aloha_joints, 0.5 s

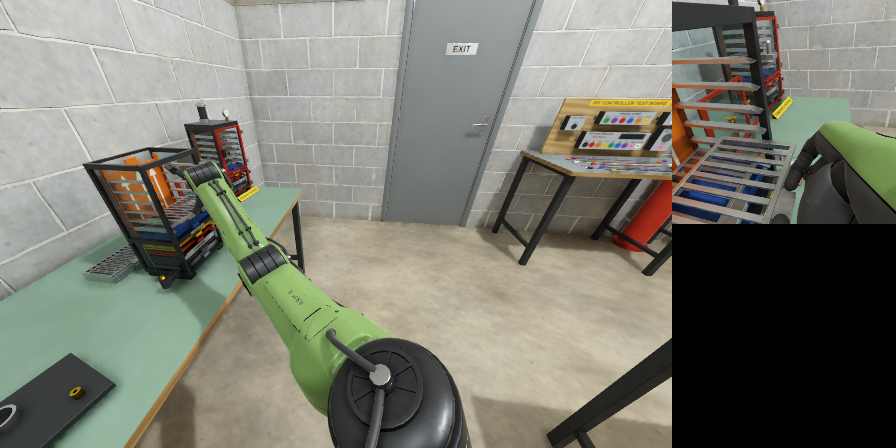R joints 69 28 53 -74 64, 748 -487 947, 58 17 -80, 28 -96 1, 14, tips 17 26 107, 18 66 108, 7 44 66, -10 38 58. Torso joints 498. Base. Head -65 31. Camera 88 -82 1277, 36 -78 -52, -91 -42 0
[1.198, 0.495, 0.929, -1.294, 1.123, 0.15, 0.017, 0.026, 0.107, 0.018, 0.066, 0.108, 0.007, 0.044, 0.066, -0.010, 0.038, 0.058, 0.498, 0.000, 0.000, 0.000, -1.137, 0.541]

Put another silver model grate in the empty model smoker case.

[1.231, 0.458, 0.792, -1.097, 1.198, 0.00, 0.018, 0.042, 0.099, 0.020, 0.048, 0.098, 0.007, 0.044, 0.066, -0.010, 0.038, 0.058, 0.498, 0.000, 0.000, 0.000, -1.137, 0.541]
